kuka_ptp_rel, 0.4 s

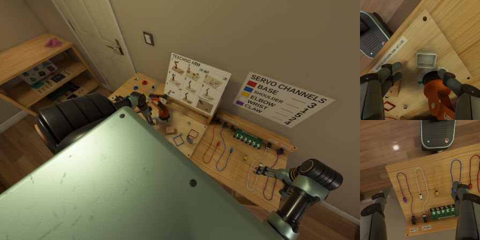R joints 5 0 107 0 -112 -90, 438 -250 216, -1 1 -100, 0 100 1, 126, tips 0 -75 146, 12 74 147, -12 74 147. L joints -18 48 78 59 -59 -139, 331 520 87, 10 -7 -99, 58 82 0, 74, tips 0 46 145, 12 -45 146, -12 -45 146. Torso joints 945. Base. Camera 112 28 879, 38 35 -86, 66 -75 -1

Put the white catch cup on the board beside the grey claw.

R: PTP_REL {A1 0.76, A2 3.04, A3 -1.82, A4 4.00, A5 0.76, A6 1.26}
L: PTP_REL {A1 -0.28, A2 -0.26, A3 2.69, A4 -2.46, A5 -1.17, A6 3.08}
L: GRIP(74.2)
SET_base({forward -1.1, left 2.3, turn_left 0.05})
